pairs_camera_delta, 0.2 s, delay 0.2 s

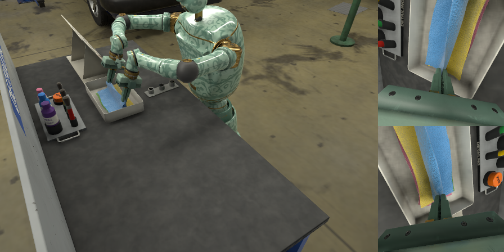R -418 -242 1525, -34 84 43, -78 0 -63, 3. L -313 -131 1398, -34 84 43, 78 -1 63, 3. Base. Camera 885, 0 -76 -65

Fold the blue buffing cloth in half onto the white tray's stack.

R: position x=+21 y=+7 z=+23 rotation rx=-2.6 ry=-3.0 rz=+3.5 grip=+2 | L: position x=+21 y=+8 z=+22 rotation rx=-3.0 ry=-2.7 rz=+3.2 grip=+3 | base forward=+0 left=+0 turn_left=+0.0
